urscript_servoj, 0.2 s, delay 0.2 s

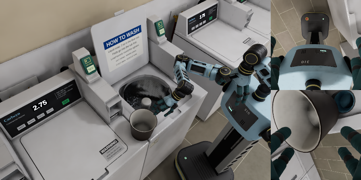R joints 77 55 -64 123 -119 93 64, 511 -192 1083, 56 -2 -83, -83 3 -56, 71, tips 18 -43 131, 19 44 131, -19 44 132, -19 -44 131. L joints 162 4 -106 62 -20 115 -25, 285 -9 1399, 0 0 -100, 0 -100 0, 112, tips 19 66 131, 19 -66 131, -19 -66 131, -19 66 131. Torso joints 719. Camera 965 400 2127, -28 -58 -77, -93 35 7
servoj([1.3437, 0.9536, -1.1209, 2.1548, -2.0847, 1.6206, 1.1150]) # right
rq_move(93) # right
set_thumb([0.018, -0.043, 0.131]) # right
set_index([0.019, 0.044, 0.131]) # right
set_middle([-0.019, 0.044, 0.132]) # right
set_ring([-0.019, -0.044, 0.131]) # right
servoj([2.8345, 0.0632, -1.8472, 1.0796, -0.3474, 2.0101, -0.4426]) # left
rq_move(0) # left
set_thumb([0.019, 0.066, 0.131]) # left
set_index([0.019, -0.066, 0.131]) # left
set_middle([-0.019, -0.066, 0.131]) # left
set_ring([-0.019, 0.066, 0.131]) # left
set_torso([0.719])

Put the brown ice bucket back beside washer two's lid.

servoj([1.2769, 0.9572, -1.1666, 2.1412, -2.1671, 1.5478, 1.1217]) # right
rq_move(145) # right
set_thumb([0.018, -0.031, 0.131]) # right
set_index([0.019, 0.033, 0.131]) # right
set_middle([-0.019, 0.033, 0.132]) # right
set_ring([-0.019, -0.032, 0.131]) # right
servoj([2.8338, 0.0631, -1.8480, 1.0818, -0.3476, 2.0087, -0.4425]) # left
